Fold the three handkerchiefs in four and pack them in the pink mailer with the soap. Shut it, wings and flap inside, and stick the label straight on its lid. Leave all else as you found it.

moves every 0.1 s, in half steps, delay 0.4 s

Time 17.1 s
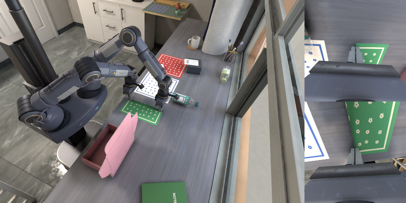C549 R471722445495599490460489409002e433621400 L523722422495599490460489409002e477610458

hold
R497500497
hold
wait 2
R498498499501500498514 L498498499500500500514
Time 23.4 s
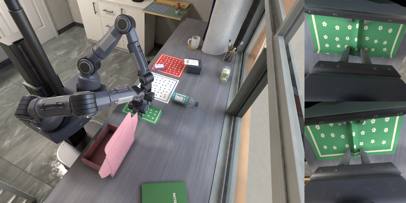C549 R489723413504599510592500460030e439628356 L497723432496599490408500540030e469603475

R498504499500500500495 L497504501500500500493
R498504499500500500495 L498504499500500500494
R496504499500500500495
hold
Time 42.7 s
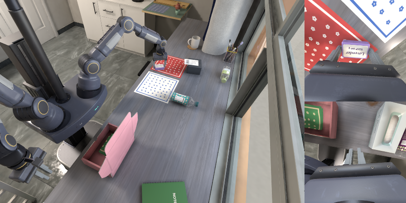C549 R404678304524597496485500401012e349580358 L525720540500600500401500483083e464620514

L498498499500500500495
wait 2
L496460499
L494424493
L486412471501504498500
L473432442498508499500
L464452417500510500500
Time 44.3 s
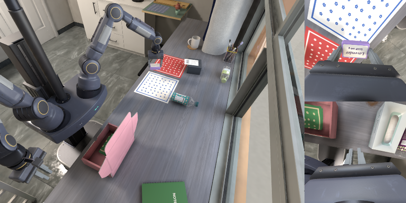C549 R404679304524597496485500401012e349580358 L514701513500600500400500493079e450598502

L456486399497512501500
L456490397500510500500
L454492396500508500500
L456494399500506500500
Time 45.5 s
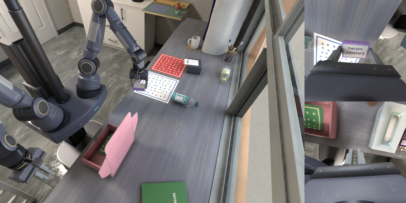C549 R404679304524597496485500401012e349580358 L488695451500600500401500514079e441587488

L456498399500508500500
L454498396498508499500
L457498400498506499500
L457498400500506500500
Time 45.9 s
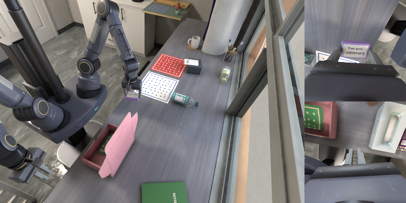C549 R404679304524597496485500401012e349580358 L479695429501600500402501519079e449589482

L456498399500508500500e533524421
L454498398498508499500
L454498398498508499500
L454498396499508502500
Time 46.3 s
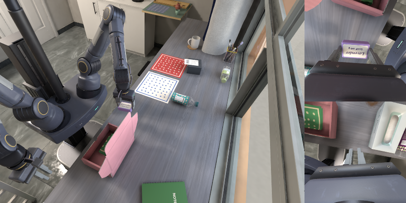C549 R404679304524597496485500401012e349580358 L468695405500600500403500525079e457592469

L456500399499508502500
L457500402498506499500
L456498399498508499500
L458498398498508499500
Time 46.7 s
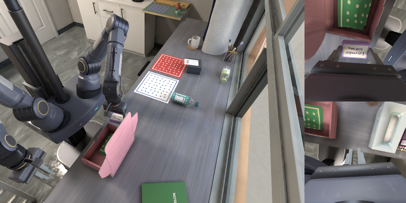C549 R404679304524597496485500401012e349580359 L459695383501600500405501530079e462597451

L457498400498508499500
L457498402498506499500
L458498409500506500500e471546420
L475498443
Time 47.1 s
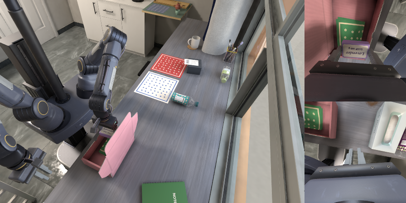C549 R404679304524597496485500401012e349580359 L451695364500600500406500534079e461603431

L492498482498502499500
hold
hold
hold
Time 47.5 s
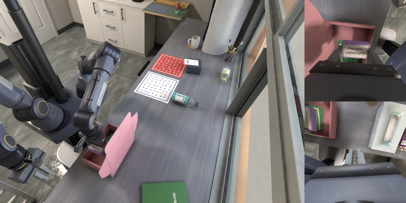C549 R404679304524597496485500401012e349580359 L441695340500600501408500540079e455612413

hold
hold
L500498504
hold
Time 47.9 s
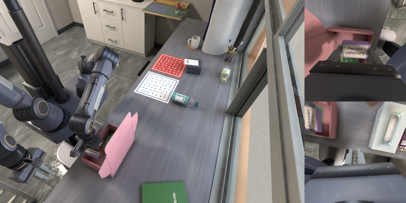C549 R404679304524597496485500401012e349580359 L440695337501600500409501541079e454613411

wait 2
L516532491499500502500
L531566482
L527580487
L510574495
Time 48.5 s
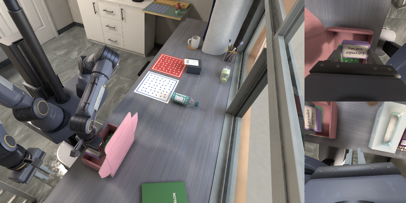C549 R404679304524597496485500401012e349580359 L440695337501600500409501541079e454613411

L499564502
R499498504 L499560504
L499542504
L499526504
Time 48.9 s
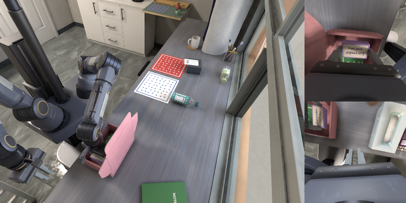C549 R404679304524597496485500401012e349580358 L445706334499600500409499541079e457620407

L499510502
hold
hold
L499502502500500500514
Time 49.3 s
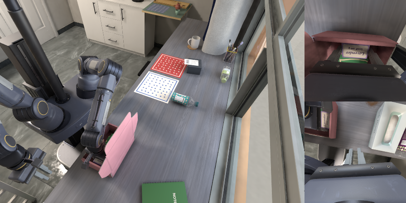C549 R404679304524597496485500401012e349580359 L445718334500600500409500541079e457625404

hold
hold
hold
hold
hold
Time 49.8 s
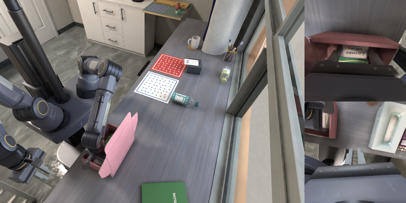C549 R404679304524597496485500401012e349580358 L444720334500600500409500541079e457626404

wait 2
L501466503
L501434503
L499418504
L496426505
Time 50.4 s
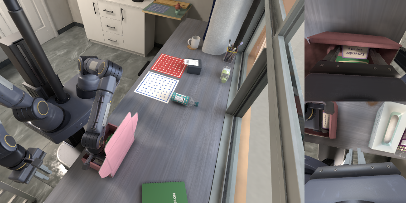C549 R404679304524597496485500401012e349580359 L444720334500600500409500541093e457626403

L499452504
L499482502
L499498502
Le504506500
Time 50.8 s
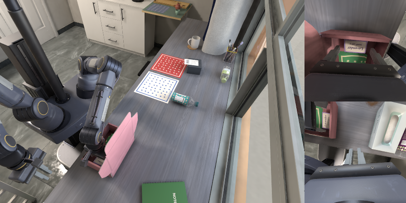C549 R404679304524597496485500401012e349580359 L445712335500600500409500541093e456621406

hold
hold
hold
hold
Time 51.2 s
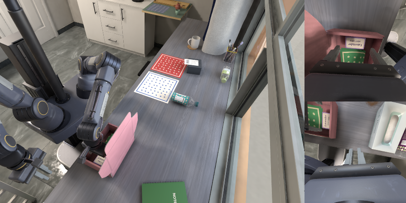C549 R404679304524597496485500401012e349580359 L445704335500600500409500541093e456618408

Re492502493
hold
Re489504489
hold
Re488504491
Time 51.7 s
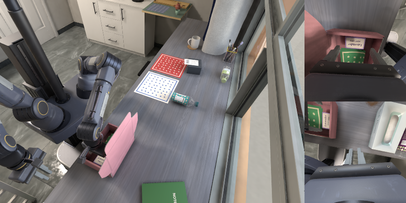C549 R404679304524597496485500401012e349580359 L444704335500600500409500541093e456619408

hold
Re490504492
hold
Re490506492
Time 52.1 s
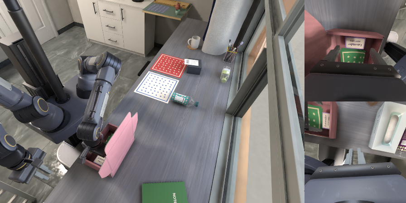C549 R404679304524597496485500401012e347581357 L444704335500600500409500541093e456618408

hold
Re488506491
hold
Re491504490
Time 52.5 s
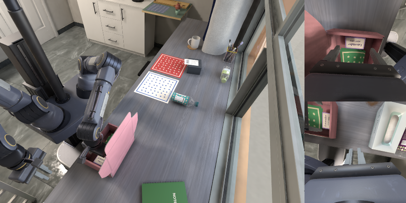C549 R404679304524597497485500401012e345581356 L444704335500600500409500541093e456618408

R499498504499500502528 L499498504500500500460
R490498532499502502500e468508505 L496480516500500500460
R474498572500506504500e438514527 L493452536500500500460
R468498599500506504500 L485438556
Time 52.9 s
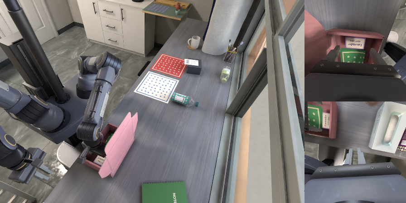C549 R404679304524597496485500401012e343582355 L444704335500600500409500541093e456619408

R471500609502508505500 L481442570500498500500
R485504610502508505500 L476458579500484500460
R500506610502506505500 L470476583502470501471
R517510610502506505500 L479490588502460501500
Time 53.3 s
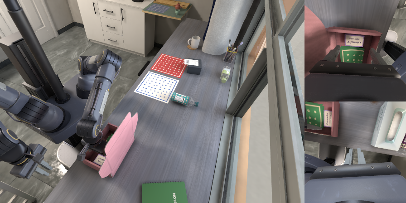C549 R403679308523597496483500401012e335584357 L444701336500600500409500541093e457615411

R532512605502506505500 L495500590500458500500
R544514603503506503500 L521504585500458500500
R549514605503506503500 L542506581502460501500
R551516601505506504500 L558506572502464501500e512486563
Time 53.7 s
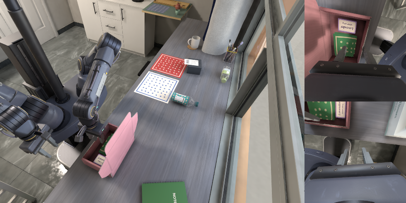C549 R399680333519598496478500403040e323588364 L439691353500600499405500531053e456603424

R551516601505506504500 L565506564500466500500
R551514601503506503500 L567506560500468500500
R550514603503504503500 L569506561500470500500
R552516604503504503500 L570506564500468500500
